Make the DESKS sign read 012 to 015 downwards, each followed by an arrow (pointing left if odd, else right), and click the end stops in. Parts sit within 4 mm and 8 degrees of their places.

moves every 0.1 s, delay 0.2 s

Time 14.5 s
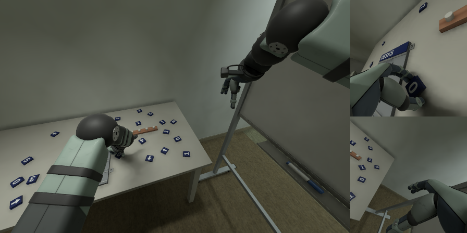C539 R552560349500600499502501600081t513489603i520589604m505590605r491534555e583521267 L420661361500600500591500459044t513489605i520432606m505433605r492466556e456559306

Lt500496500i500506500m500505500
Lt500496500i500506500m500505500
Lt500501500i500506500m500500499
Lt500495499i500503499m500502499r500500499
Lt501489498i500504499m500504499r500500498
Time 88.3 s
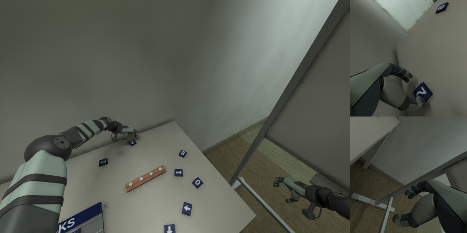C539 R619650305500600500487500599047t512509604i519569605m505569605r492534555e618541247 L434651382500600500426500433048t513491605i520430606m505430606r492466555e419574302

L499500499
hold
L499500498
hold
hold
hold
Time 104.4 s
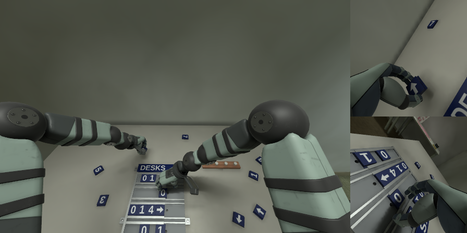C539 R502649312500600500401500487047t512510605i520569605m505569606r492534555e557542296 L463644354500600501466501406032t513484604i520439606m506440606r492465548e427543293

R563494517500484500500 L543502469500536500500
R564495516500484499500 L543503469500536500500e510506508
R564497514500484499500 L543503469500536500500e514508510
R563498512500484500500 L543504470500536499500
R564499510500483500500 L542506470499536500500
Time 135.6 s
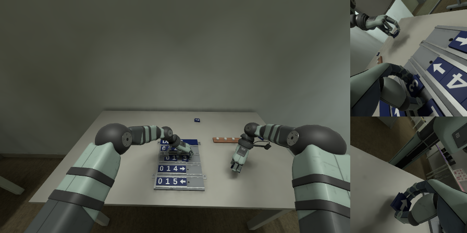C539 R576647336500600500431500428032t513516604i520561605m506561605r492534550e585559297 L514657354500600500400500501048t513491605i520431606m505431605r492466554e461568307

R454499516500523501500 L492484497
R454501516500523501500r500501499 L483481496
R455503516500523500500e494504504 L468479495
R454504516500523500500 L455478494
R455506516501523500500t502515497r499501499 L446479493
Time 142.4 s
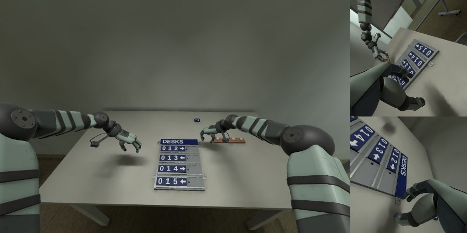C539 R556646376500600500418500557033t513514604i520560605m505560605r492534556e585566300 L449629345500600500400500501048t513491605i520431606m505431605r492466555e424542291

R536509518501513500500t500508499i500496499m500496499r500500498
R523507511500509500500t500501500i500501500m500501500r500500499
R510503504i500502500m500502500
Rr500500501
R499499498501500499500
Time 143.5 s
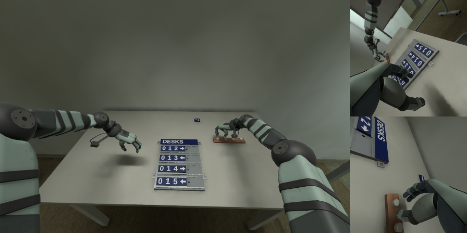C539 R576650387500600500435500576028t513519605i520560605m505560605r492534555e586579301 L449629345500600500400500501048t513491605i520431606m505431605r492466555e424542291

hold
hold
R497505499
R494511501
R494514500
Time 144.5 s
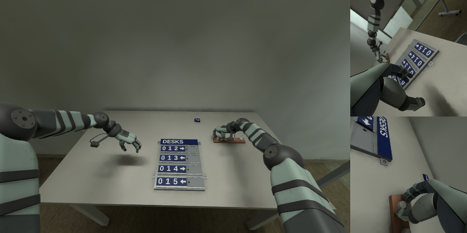C539 R574657388500600500435500576020t513524605i520556605m505556605r492534555e583586302 L449629345500600500400500501048t513491605i520431606m505431605r492466555e424542291

Rt500504500i500495500m500495500
Rt500505500i500495500m500495500
Rt500500499i500495500m500497500
Rt500504499i500499499m500498499
R500496498t501509497i499498499m500497498r500500499
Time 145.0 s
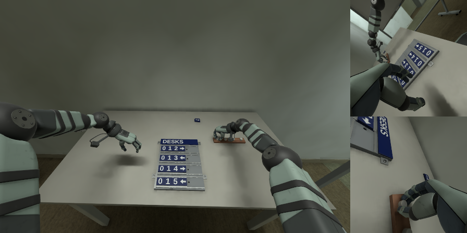C539 R574658388500600500435500576011t513526605i520550606m505550606r492534555e583586302 L449629345500600500400500501048t513491605i520431606m505431605r492466555e424542291

R499493498t501514496i499497498m500496497r500500497
R499490497i499495498m500495497
R500488497i499494498
R500486497m499494498r500500498
R498487497500501501500r500500498
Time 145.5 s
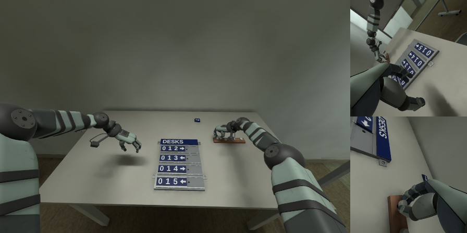C539 R574654388500600500435500576009t513528604i520550605m506550605r492534553e583583302 L449629345500600500400500501048t513491605i520431606m505431605r492466555e424542291

R492487495500504501500r500500498
R484489492500509500500
R471489488500517500500r500500498e501464495
R459490484500523500500
R451491480500527500500
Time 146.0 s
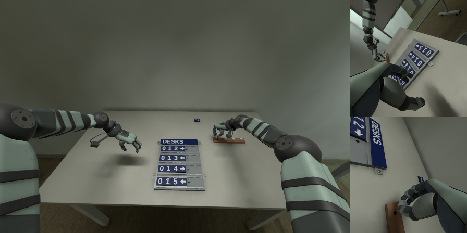C539 R567649385500600500446500584009t513528604i520550605m505550605r492534550e585569300 L449629345500600500400500501048t513491605i520431606m505431605r492466555e424542291

R447495479500530500500r500501498
R446498479500531500500
R446502479500531500500
R448505480500531500500
R450509481500530500500r500501500
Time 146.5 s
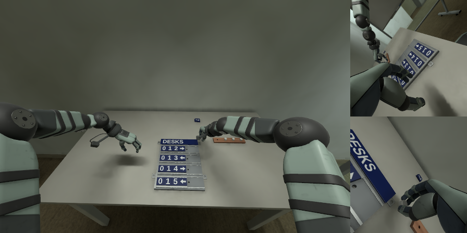C539 R540647375500600500497500600009t513528604i520550605m505550605r492535547e571556301 L450630345500600500400500501048t513491605i520431606m505431605r492466555e424542291

R461509485500523500500
R475508489500516500500
R489504494500508500500
R498501497
hold
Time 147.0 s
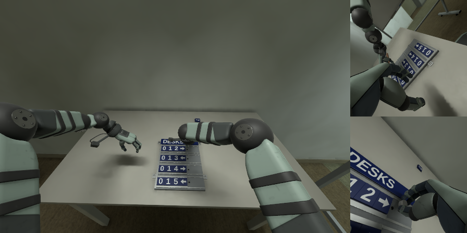C539 R522651368501600500533499594009t513528604i520550605m505550605r492535547e550561303 L450630345500600500400500501048t513491605i520431606m505431605r492466555e425542291

hold
hold
hold
R501500499
R502500500
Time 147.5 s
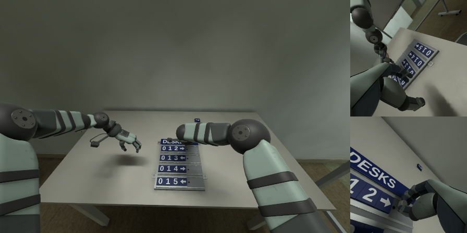C539 R522651368501600500533500595009t513528604i520550605m505550605r492535547e550561303 L450630345500600500400500501048t513491605i520431606m505431605r492466555e425542291

hold
hold
hold
R501505498500501501500
R502511497
R502512498
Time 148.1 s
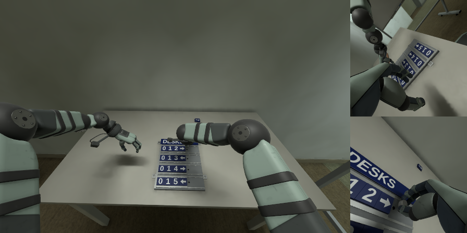C539 R522652368500600500533500594009t513528604i520550605m505550605r492535547e550562304 L450630345500600500400500501048t513491605i520431606m505431605r492466555e425542291

R501508499
R500505499
R501503498
R501503498t499511496r500501499
R501503499
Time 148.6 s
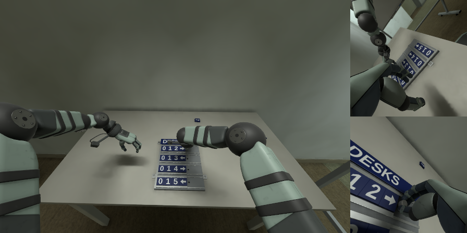C539 R522656368500600500533500594009t513528604i520550605m505550605r492535547e549565304 L450630345500600500400500501048t513491605i520431606m505431605r492466555e425542291

hold
hold
hold
R501500498t502517494i498492497m500492496r500500501
R501501499t502521492i498490496m500490495
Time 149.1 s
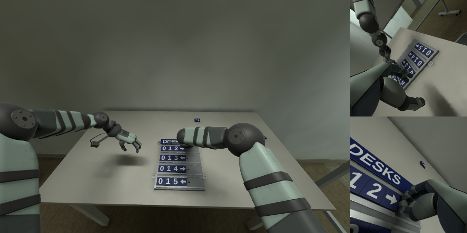C539 R522657368500600500533500594009t512528604i520550605m505550605r492536546e549566304 L450630345500600500400500501048t513491605i520431606m505431605r492466555e425542291

R501502499i498489496
R501503499
R501504499r500500499
R501505499
R501506498
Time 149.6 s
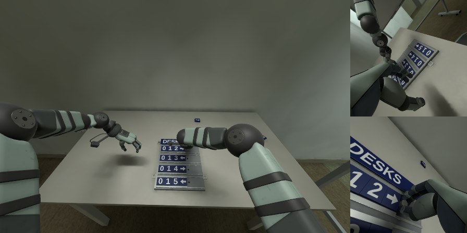C539 R522658368500600501533500594008t512529604i520549605m505550605r492536547e549566305 L450630345500600500400500501048t513491605i520431606m505431605r492466555e425542292

R501507498
R501508498
R501507498
hold
Rt503521491
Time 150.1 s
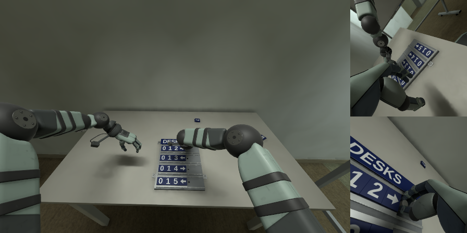C539 R522659369500600501534499594008t512529604i520549605m505550605r492536546e549567306 L450630346500600501400500501048t513491605i520431606m505431605r492466555e425542292

Rt504525489i498488495m500488495
R501509498t505530485i498486494m499486493
R501511498m499485493
R501512499t505531485i497486494
R502513500t505530485
hold
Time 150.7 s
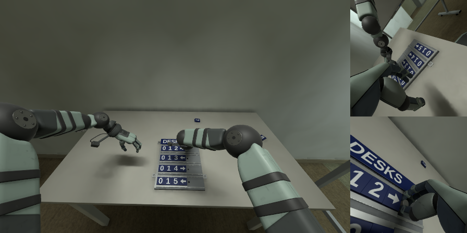C539 R522659369500600501534499594006t512530603i521548604m503549605r492536546e549568306 L450629346500600501400500501048t513491605i520431606m505431605r492466555e425542293

hold
R502510499
R502506499
R502502499
R502499499
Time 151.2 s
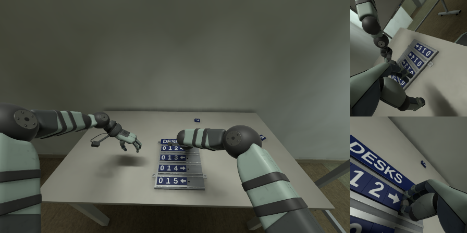C539 R522659369500600501533499594006t511530604i520548605m503549605r492536546e549568306 L450630346500600501400500501048t513491605i520431606m505431605r492466555e425543293

R502497499
R502497500
R502497500t505529485m501485491
hold
hold
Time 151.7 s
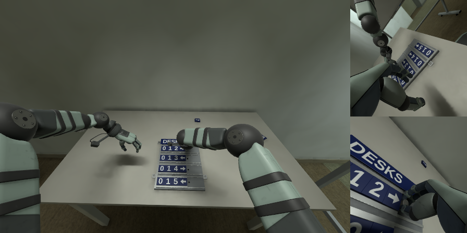C539 R522659368500600500533500594006t512531604i520549605m503549606r492536546e549566305 L450629345500600500400500501048t513491605i520431606m505431605r492466555e425542291

hold
R502499500t504523490i498488495m503489494
R502500500t501508498i499496499m501497499
Rt499500500i499500500m499500500
R501499500t499500500i499501500m499501500
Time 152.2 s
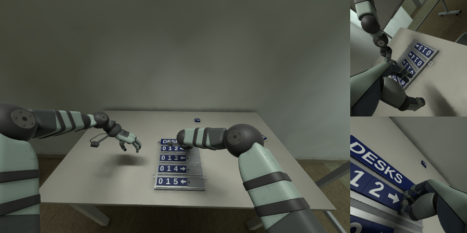C539 R522659368500600500533500594006t512530604i521549605m502548605r492536546e549566305 L450629345500600500400500501048t513491605i520431606m505431605r492466555e425542291

R502496500t500500499m499501500
R502493499t500500499i500501500m500502500
R501490499t500499499i500503500m499503500
R502487499t500494500i500506500m500507500r500499502e503495499
R508484500t501492501i500507500m502508501r500498505e510493499
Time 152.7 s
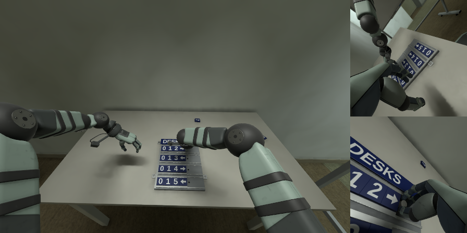C539 R522657368500600500533500594011t512527604i520551605m501550605r492536546e549565304 L450630345500600500400500501048t513491605i520431606m505431605r492466555e425542291

R518482503i500506500m502506500r500498506
R533481508m502504500r500498505
R545481512m503502500r500499504
R553486514r500500503
R555491515
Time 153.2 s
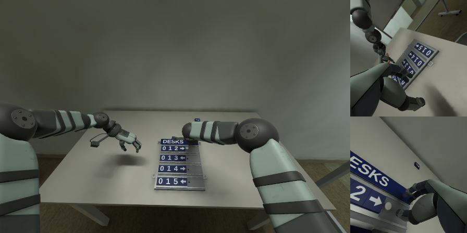C539 R532648371500600500534500594027t512520605i520559605m503559605r492534553e560558303 L450629345500600500400500501048t513491605i520431606m505431605r492466555e425542291

R556496515
R556499515
R555502515
R555504515
R553507514
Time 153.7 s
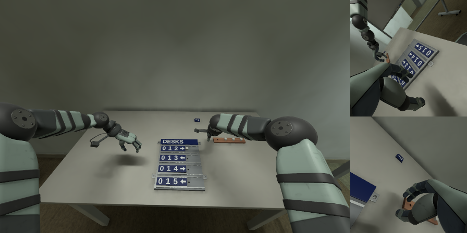C539 R561645380500600500533500594028t512519605i520560605m505560605r492534555e576559301 L450629345500600500400500501048t513491605i520431606m505431605r492466555e424542291

R549509513
R537509510
R523507506
R511503502
hold
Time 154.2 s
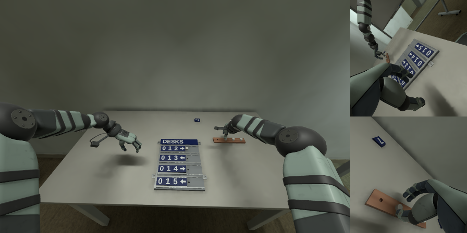C539 R585650387499600500533500594028t512519605i520560605m505560605r492534555e582567301 L449629345500600500400500501048t513491605i520431606m505431605r492466555e424542291

hold
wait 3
R499499498
hold
R499499498
hold
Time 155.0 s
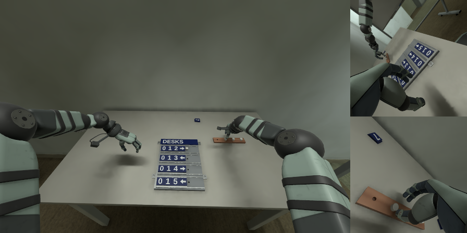C539 R587650387500600500533500594028t512519605i520560605m505560605r492534555e582567301 L449629345500600500400500501048t513491605i520431606m505431605r492466555e424542291

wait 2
R500506498
R500512498
R501514498
R501512498t500502500i499498500m500498500
R500510498t500506500i499495500m500495500
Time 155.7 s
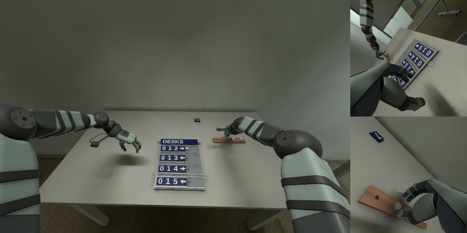C539 R586654387500600500533500594028t512519605i520560605m505560605r492534555e582570302 L449629345500600500400500501048t513491605i520431606m505431605r492466555e424542291

R500507499i500495500m500495500
R500503499t500505500i500495500m500495500
Rt500505500i500495500m500495500
Rt500505500i500495500m500495500
Rt500505500i500494500m500495500
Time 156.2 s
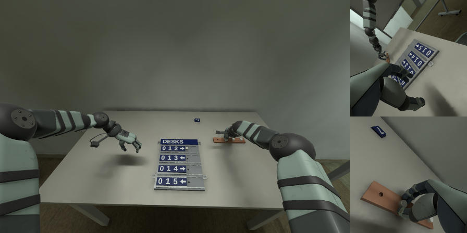C539 R587658387500600500533500594016t513525605i520554605m505554605r492534555e582573302 L449629345500600500400500501048t513491605i520431606m505431605r492466555e424542291

Rt500502499i500499499m500499499
Rt501507498i499497499m500498499r500500499
R500497498t501512496i499496498m500496498r500500497
R500493498t501513496i499494498m500494498
R500490499m500494497
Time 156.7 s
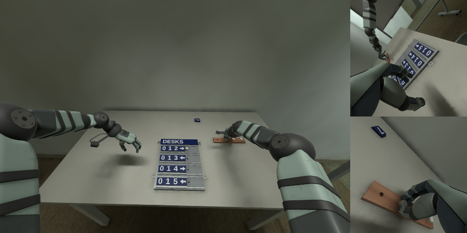C539 R587658387500600500533500594011t513528605i520551606m505551605r492534555e582572302 L449629345500600500400500501048t513491605i520431606m505431605r492466555e424542291

R500488499i499493498m500493497r500500498
R500487498r500500498
R499487497m499494498r500500498
R493487494e501493499
R483488490t502512496r500500498e500490498
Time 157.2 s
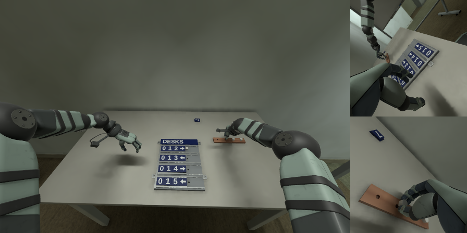C539 R587653387500600500533500594009t512528604i520550605m506550605r492534551e582568301 L449629345500600500400500501048t513491605i520431606m505431605r492466555e424542291

R468488482e497483497
R455489475e492479497
R447490471r500501498e487480498
R445493469e482484500
R445496469499500500500e478488502
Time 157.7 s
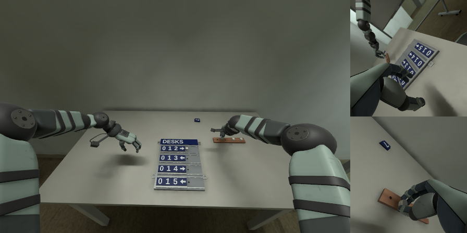C539 R571647379500600500533500594009t513529604i520550605m505550605r492534549e581558299 L449629345500600500400500501048t513491605i520431606m505431605r492466555e424542291

R444499469e473492504
R445502469r499501500e469496506
R446505469e466500506
R447508470e463504506
R451510472e463507505
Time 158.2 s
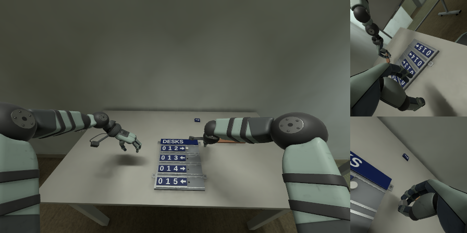C539 R542646363500600500533500594009t513529604i520550605m505550605r491535547e567553300 L450629345500600500400500501048t513491605i520431606m505431605r492466555e424542291

R463509479e470508504
R477508486
R490505493
hold
hold
